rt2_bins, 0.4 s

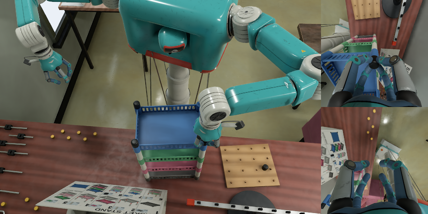R 403 -331 415, 0 15 -99, -95 32 5, 35, tips 0 -24 123, 24 0 123, 0 24 123, -24 0 123. L 440 278 427, 0 -1 -100, 39 92 -1, 15, tips 0 14 122, 14 0 121, 0 -15 122, -14 0 121. Base. Camera 788 326 1168, -46 -27 -85, -42 91 -6

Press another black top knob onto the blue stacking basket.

0 128 128 128 128 128 128 185 128 128 128 128 128 128 128 128 128 128 128 128 127 128 125 129 128 128 235 128 155 148 161 128 159 128 95 159 95 128 159 128 128 128
